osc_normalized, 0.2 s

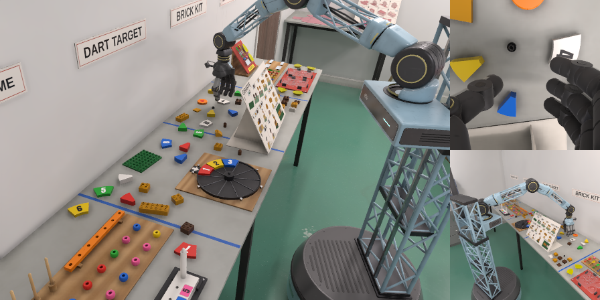R 698 -567 76, -1 0 -100, -50 -87 1, 56, tips 0 -41 176, 30 39 178, 0 38 179, -30 39 178. Base. Camera 706 1174 826, -2 -85 -53, -100 -1 6

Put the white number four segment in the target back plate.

[-0.036, -0.262, -0.054, 0.008, 0.006, -0.031, 0.27, 0.000, 0.000, 0.000, 0.000, 0.000, 0.000, 0.000, 0.000, 0.000, 0.000, 0.000, 0.000, 0.000, 0.000, 0.000]
